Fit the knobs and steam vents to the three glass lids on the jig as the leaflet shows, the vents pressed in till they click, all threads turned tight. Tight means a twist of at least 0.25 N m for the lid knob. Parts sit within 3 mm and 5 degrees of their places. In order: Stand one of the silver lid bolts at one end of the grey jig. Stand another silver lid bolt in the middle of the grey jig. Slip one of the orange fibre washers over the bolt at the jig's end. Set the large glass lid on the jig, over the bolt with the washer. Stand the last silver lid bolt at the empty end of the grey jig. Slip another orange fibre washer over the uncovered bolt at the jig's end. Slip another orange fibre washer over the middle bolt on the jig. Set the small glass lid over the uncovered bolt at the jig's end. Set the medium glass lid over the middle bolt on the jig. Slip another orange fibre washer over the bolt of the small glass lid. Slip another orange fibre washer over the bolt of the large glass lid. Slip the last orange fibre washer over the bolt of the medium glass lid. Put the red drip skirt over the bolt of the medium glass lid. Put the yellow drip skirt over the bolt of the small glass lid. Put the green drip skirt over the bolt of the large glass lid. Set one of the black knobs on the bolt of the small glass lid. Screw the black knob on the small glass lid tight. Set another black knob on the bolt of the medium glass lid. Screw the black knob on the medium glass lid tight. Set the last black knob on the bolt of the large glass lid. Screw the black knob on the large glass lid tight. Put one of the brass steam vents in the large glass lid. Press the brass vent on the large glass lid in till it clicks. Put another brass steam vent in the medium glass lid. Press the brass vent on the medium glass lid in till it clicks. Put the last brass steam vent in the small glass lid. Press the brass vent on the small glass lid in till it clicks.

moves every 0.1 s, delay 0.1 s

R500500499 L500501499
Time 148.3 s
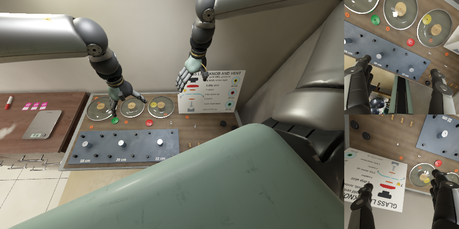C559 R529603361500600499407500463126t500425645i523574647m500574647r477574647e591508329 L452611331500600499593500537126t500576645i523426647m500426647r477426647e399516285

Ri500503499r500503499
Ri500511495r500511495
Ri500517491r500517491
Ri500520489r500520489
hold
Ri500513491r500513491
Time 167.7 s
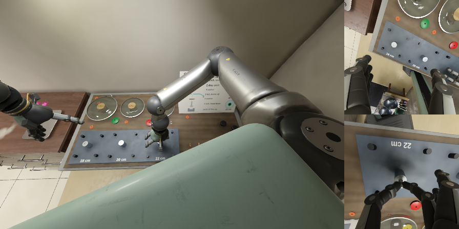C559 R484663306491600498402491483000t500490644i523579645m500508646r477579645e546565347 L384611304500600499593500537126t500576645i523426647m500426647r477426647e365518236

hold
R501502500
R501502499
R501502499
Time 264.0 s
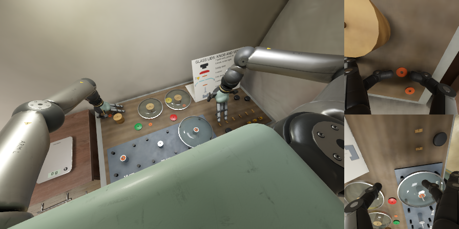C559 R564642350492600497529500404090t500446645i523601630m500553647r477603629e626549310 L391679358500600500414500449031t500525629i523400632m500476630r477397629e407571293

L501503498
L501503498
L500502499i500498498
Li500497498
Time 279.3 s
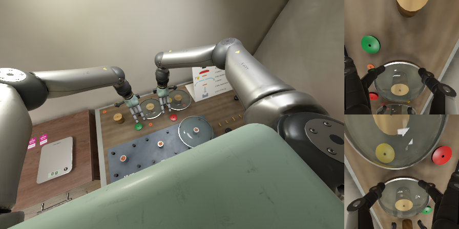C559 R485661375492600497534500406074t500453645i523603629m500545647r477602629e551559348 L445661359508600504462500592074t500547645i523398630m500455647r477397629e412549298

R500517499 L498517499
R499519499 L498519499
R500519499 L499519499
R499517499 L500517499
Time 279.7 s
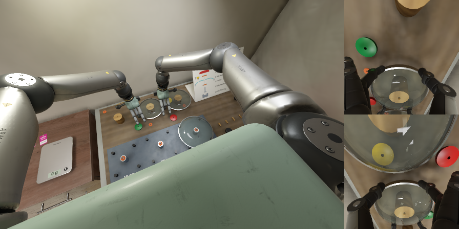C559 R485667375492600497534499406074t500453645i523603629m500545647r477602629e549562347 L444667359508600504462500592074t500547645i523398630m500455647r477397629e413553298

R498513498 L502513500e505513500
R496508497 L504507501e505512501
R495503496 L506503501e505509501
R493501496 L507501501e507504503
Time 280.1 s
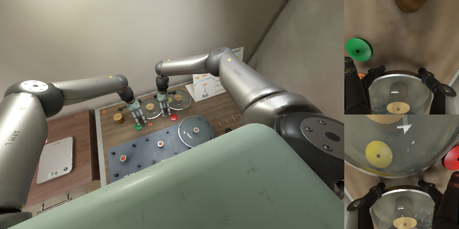C559 R484673375492600497534499406074t500453645i523603629m500545647r477602629e547566346 L445672360508600504462500592074t500547645i523398630m500455647r477397629e415559299

R493500496 L508500501
R493500495 L508500502i500499499m500502500
Rm500498500 Lt500496500i500501500m500508500r500502502
R493499496500499501500t500505500i500499501m500493500r500498501 Lt500492500i500503503m500514499r500506505
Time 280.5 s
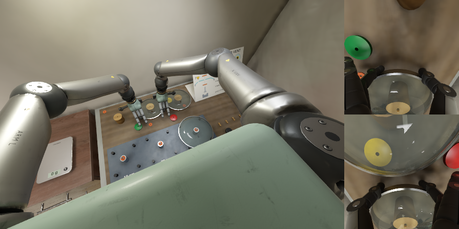C559 R483673375493600497533500406076t500452645i523603629m500546647r477602629e546566346 L445673360507600504461500592077t500548645i523398630m500453647r477397629e416560299

Rt500509500i500496504m500488499r500494505 Lt500490500i500506505m500516499
Rt500510500i500492506m500485499r500494505 Li500507505r500506505
Ri500492506r500494505 Li500507505r500506505
R493496495i500494505m500488500r500494505 L508496501i500506505r500506505
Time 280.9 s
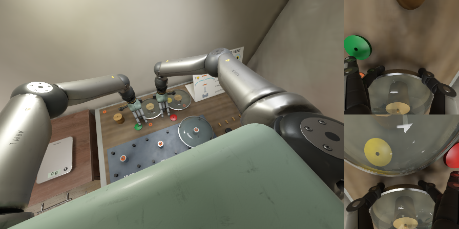C559 R483673375493600497533500406074t500452645i523599632m500544646r477598633e546566346 L445673360507600504461499592075t500547645i523404635m500455646r477403634e416560299

R493492495t500507500i500493505m500492500r500493505 L508492500i500507504r500507505
R493485493t500505500i500493504m500494500r500493504 L507484498
R492477490t500504500i500496502m500496500r500495503 L506477495500502499500t500491499i500502501m500513499
R489468485i500498501r500496502 L503469491t500492499r500503502
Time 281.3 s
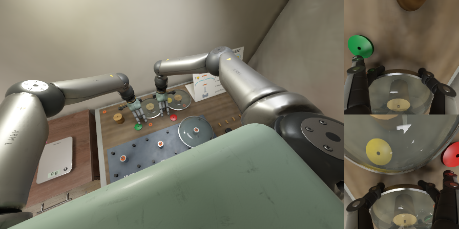C559 R483670374493600497533500406075t500452645i523590639m500544647r477591639e547564346 L445670359507600504461500592075t500547645i523415642m500455646r477410639e415557298

R487462479500500501500t500505500i500498501m500494500 L502463485m500512500r500504502
R485464470t500508500i500496502m500489500r500496502e502480503 L499464476t500494500m500510500
R482471461t500509500i500494504m500487499r500494503 L496471468t500495500i500494496m500507500r500502501
R479482453499500501500t500510500i500494503r500494503 L493483459500502498500t500496500i500492495m500506500r500501500
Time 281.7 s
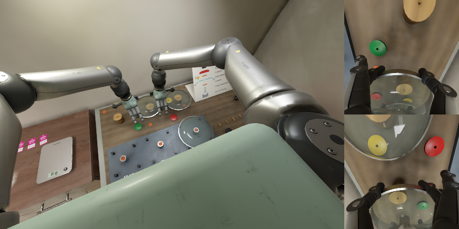C559 R481657367493600498532500405075t500452645i523587640m500545647r477587640e551557348 L443656352507600503462500592075t500547645i523416643m500455647r477414642e404547294

R477492448t500509500i500494503m500489499r500494503 L492493454t500495500i500492494m500507500
R477497446t500507500m500492500 L491498452500502499500t500492500m500511499e470491476
R477498445500500501500t500505500i500499500m500495500r500499501 L491499452t500491500i500498498m500513499r500503502
R477499445t500504500i500504498m500496500r500503499 L492499452501502499500t500490500i500499499m500514499r500505502
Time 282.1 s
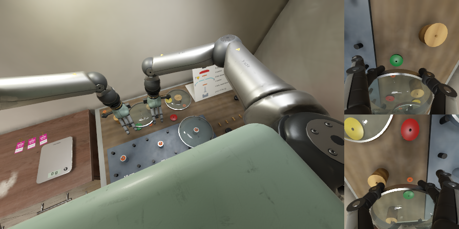C559 R474653348493600498531500405074t500452645i523580644m500544646r477581643e549557348 L436652333507600503463500593076t500548645i523411640m500455647r477416642e389542284

R477499444499500502500i500506497r500505498e471500496 L491499451t500491500m500512500
R476498444499500502500t500507500m500491500e466492495 L491499451500502499500t500493500i500497498m500510500
R477498445500500501500t500509500i500501500m500487499r500499500 L491499452t500495500i500495497m500508500
R477498445500500501500i500496502m500486499r500497502 L492499452500502498500i500494496m500506500r500498499
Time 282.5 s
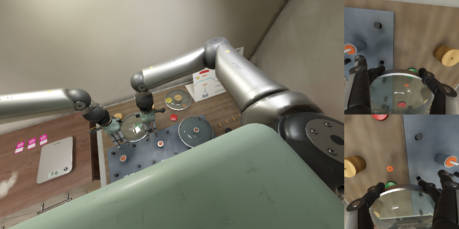C559 R467653326493600498530500405075t500453645i523585642m500545647r477586642e538557347 L429652312507600503464499593075t500548645i523415642m500455647r477420644e376541270

R477498444499500502500i500494503r500496502e459494488 L492499451t500494500i500494496m500508500r500497499e475510457
R477498444499501502500t500510499r500495502e457491485 L491499451500502499500t500492500i500497498m500510500r500498500e478509455
R477498445i500496502r500496502 L492500452t500491500i500498499m500512499r500501501e481510454
R478502448e458499480 L493503455500502499500m500513499r500504502e484514454
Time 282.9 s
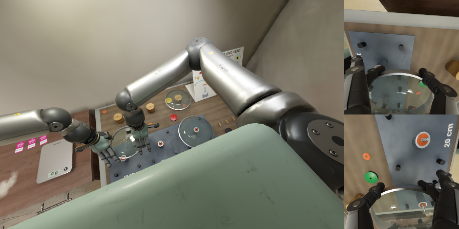C559 R460653304492600498529501404074t500452645i523580644m500544646r477583643e523556343 L421652291508600503466500594076t500548645i523411640m500455647r477417643e365543252

R480506455t500507500m500491500r500496502e461497479 L495507462i500501500r500503501
R486512471499500501500t500506500i500501500m500493500r500497501e473500484 L500513477m500511499r500503501
R491517487i500504498r500499500e488508491 L506518493t500493500i500502501m500509500e499515497
R494516496t500509500i500503499m500488499 L508517501t500494500i500504502m500508500r500501500e502515504
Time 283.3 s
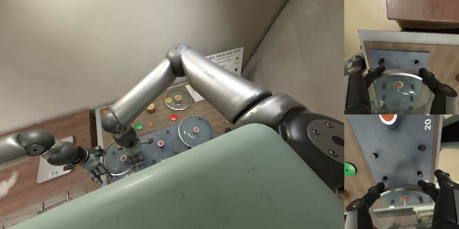C558 R455656288493600498528500404074t500452645i523578645m500544646r477581644e509556336 L416656276508600503466500594075t500548645i523411640m500456646r477420644e360549235

R494512497t500510500i500500499m500487499r500499501 L508512502t500495500m500506500r500498499e502511504
R494506495i500498501r500497501 L508506501501502499500i500502501r500495498e501505503
Ri500497501r500497502 Lt500494500i500501500m500507500e502502504
Lt500492500i500502501m500510500r500498499
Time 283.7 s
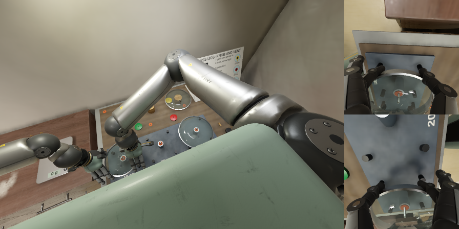C559 R455662287493600498528500404073t500452645i523580644m500543646r477581643e508560334 L416662275508600503467500594076t500549645i523415642m500455647r477418643e359553233

Rr500497501 L509499502500501499500i500504502m500511499r500503501
Li500505502r500504502
Li500505502r500504502
Lm500509500r500503502
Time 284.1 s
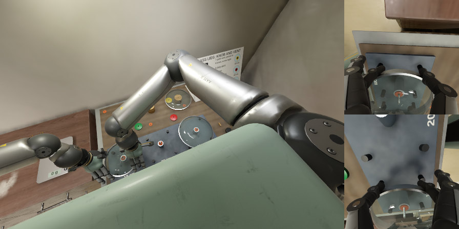C559 R455662287493600498528500404073t500452645i523578645m500543646r477580644e508560335 L416662275508600503467500594075t500549645i523418643m500456646r477418643e359553234

Lt500494500i500500501m500507500r500501501
Lt500495500i500497499m500505500r500498499
R494500497 L509501502t500494500i500494497m500507500r500496497
R495503497 L510504502t500491500i500497498m500512499r500498499
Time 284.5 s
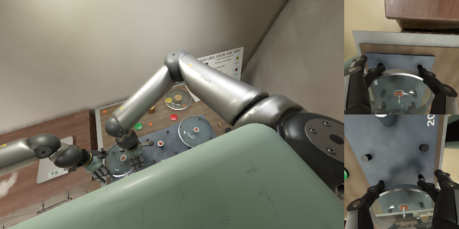C559 R455662287493600498528500404073t500452645i523578645m500543646r477579644e508560335 L416662275508600503467500594075t500548645i523419644m500455646r477418644e360553234

R495504497 L510505502t500490500i500501500m500514499r500501500
R495504497 L510504502i500504502r500504502
R494503496 L509503501i500504502
R494502496 L509503501i500504502r500503502
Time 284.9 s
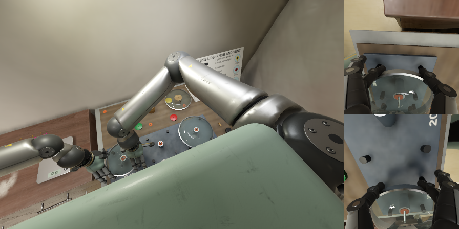C559 R455664288493600498528500404073t500452645i523578645m500543646r477579644e509561335 L416664275508600503467500594075t500549645i523419643m500457646r477419643e360555235

R494502496 L509503501r500502501
R494502496 L509502502
L508501502m500511500r500502501
R493500497 L508501502m500512500r500502501
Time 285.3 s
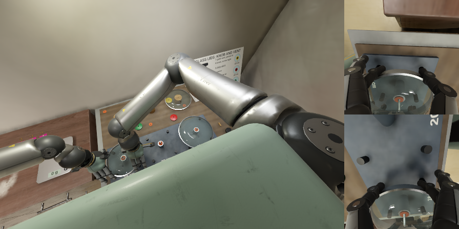C559 R455666288493600498528500404073t500452645i523578645m500543646r477579644e509563335 L417666275508600503467500594074t500548645i523422645m500456646r477420644e360556235

hold
R494499496
hold
hold
R494500496 L509500502
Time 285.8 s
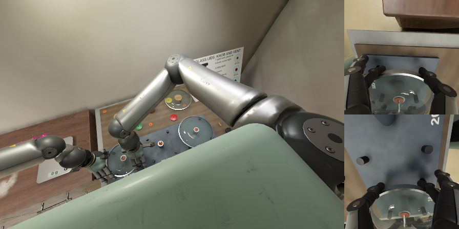C559 R455666288493600498528500404073t500452645i523578645m500543646r477579644e509563334 L416666275508600503467500594074t500548645i523422645m500457647r477421644e360556236

R493501496 L508502502
R493503496 L508504501
R493505496 L508505501
R494505497 L509506502
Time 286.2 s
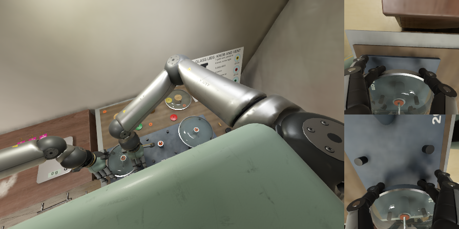C559 R455668287493600498528500404073t500452645i523578645m500543646r477579644e508564334 L416668275508600502467500594074t500548645i523422645m500457647r477421644e360557236

R494505497 L509506502
R494504497 L509504502
R494502496 L508503502
hold
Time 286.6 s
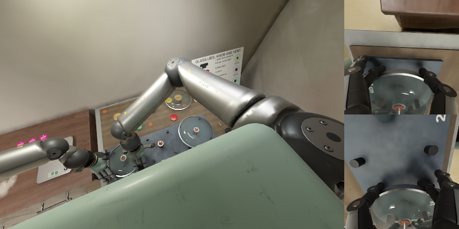C559 R455671288493600498528500404073t500452645i523578645m500543646r477579644e509566334 L416670275508600502467500594074t500548645i523422645m500457647r477420644e360558236

hold
R493499497
hold
R494498497
R496498497 L507500501
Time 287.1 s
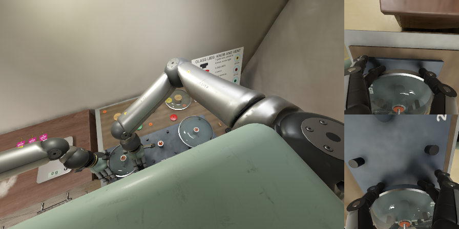C559 R455671288493600498528500404073t500452645i523578645m500543646r477579644e508566334 L416670275508600503467500594074t500548645i523422645m500457647r477420644e360558236

R498498498 L505500501
R499499498500500501500 L503499500
R500499499 L502499500
R501499500 L501500500
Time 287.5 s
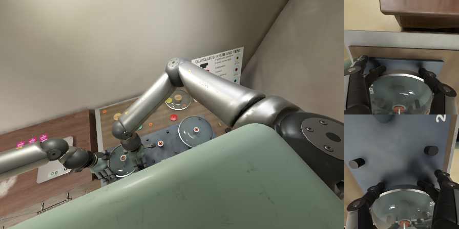C559 R455671287492600498528500404071t500453645i523578645m500542646r477579644e509566334 L416670275508600503467500595072t500547645i523422645m500458647r477420644e360558236

R502499500 L501500499
R502499500 L501499499m500509499
R502499500r500499501 L501499499
R503500501 L499499499
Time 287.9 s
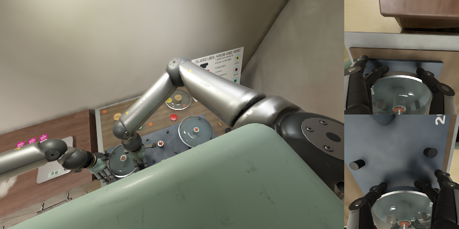C559 R456671288492600498528500404059t500459645i523578645m500535646r477578644e510566334 L416670274509600503468500595060t500542645i523422645m500465647r477421644e360558235

R504500501 L498500499
Rt500501500i500499500m500501500 L499500499m500500499
Rt500493500i500524484m500513501r500525484 Lt500501500i500498499m500495500r500498499
Ri500520488m500517501r500520488 Lt500503500i500495498m500493501r500495498
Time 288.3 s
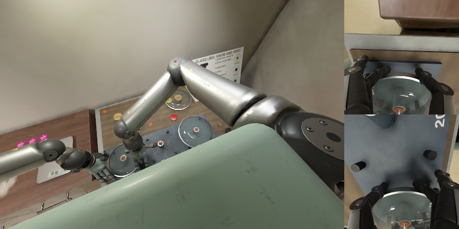C559 R457670288492600498528500404054t500461645i523578645m500532646r477578645e511566335 L415670274509600503468500595054t500540645i523422645m500468646r477421645e360558233

Ri500520488m500513501r500518489 Lt500502500i500485492m500493501r500486492
Ri500510493m500505500r500509493 Li500481489r500482489
Rm500499500 Lt500504500m500494500r500485490
Lt500505500i500489492m500493500r500487490
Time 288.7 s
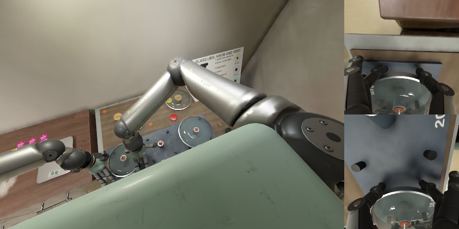C559 R457670288492600498528500404075t500455645i523600631m500547647r477600632e511566335 L415670274509600503468500595062t500541645i523410639m500462647r477410639e360558233

Rr500502498 Li500493494
Lm500497500
R501498499 L501498500
R501493499r500503497 L501493500i500497497
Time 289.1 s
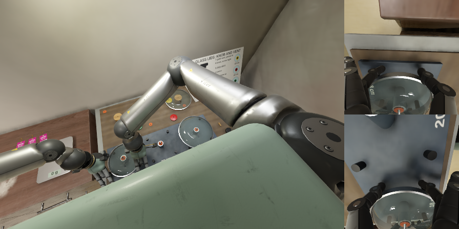C559 R457670288492600498528500404074t500454645i523602630m500545647r477601631e511566335 L415670274509600503468500595073t500546645i523400631m500455647r477398630e360558233

R501487500 L501487499
R501482500 L502481499
R501478499 L501478499
R501475499 L501476499
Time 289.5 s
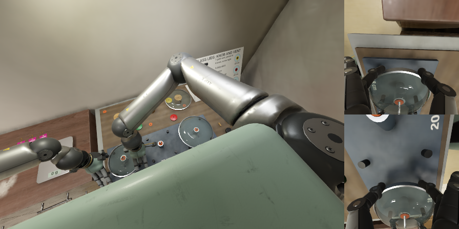C559 R457665288492600498528500404074t500454645i523602630m500545647r477601631e511562336 L415665274509600503468500595073t500546645i523400631m500455647r477398629e359555231

R502471499 L501472500
R502466499 L502466500
R501465500 L502464500
R501470500e500474502 L501470499e499484495
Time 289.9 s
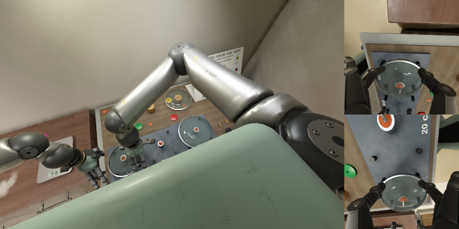C559 R457652288492600498528500404074t500454645i523602630m500545647r477601631e512554337 L415652274509600503468500595073t500546645i523400631m500455647r477398629e358550228

R501479499e500475500 L501480500
R501491499e498486498 L501491500
hold
hold
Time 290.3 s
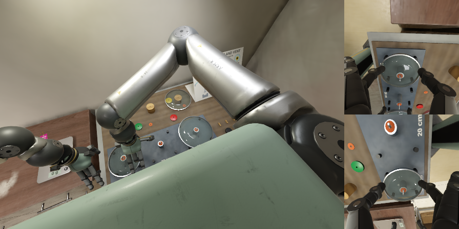C558 R457642288492600498528501404074t500454645i523602630m500545647r477601631e511545338 L414642274509600503468500595073t500546645i523400631m500455647r477398629e358546226

hold
hold
hold
R502501500 L503501500
hold
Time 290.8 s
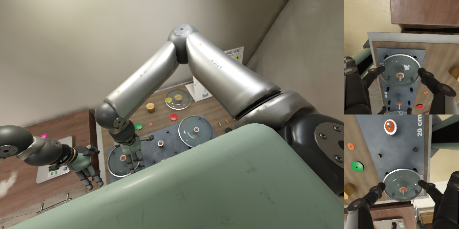C559 R457642288492600498528500404074t500454645i523602630m500545647r477601631e511545338 L414642274509600503468500595073t500546645i523400631m500455647r477398629e358546226

L502501500
hold
hold
hold
B497494500
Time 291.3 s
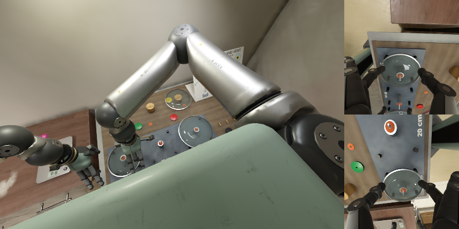C559 R457642288492600498528500404074t500454645i523602630m500545647r477601631e512545338 L415642274509600503468500595073t500546645i523400631m500455647r477398629e358546226

B493482499
B487469499
B482457498
B478449498
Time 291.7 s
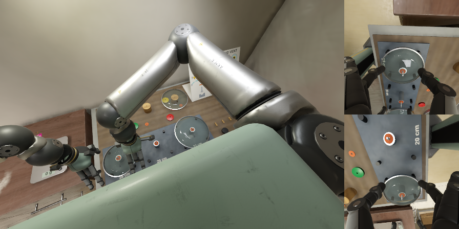C559 R459642288492600498528500404074t500454645i523602630m500545647r477601631e511545338 L416642274509600503468500595073t500546645i523400631m500455647r477398629e358546227

B477446498
B477446498
B479450498
B482457498
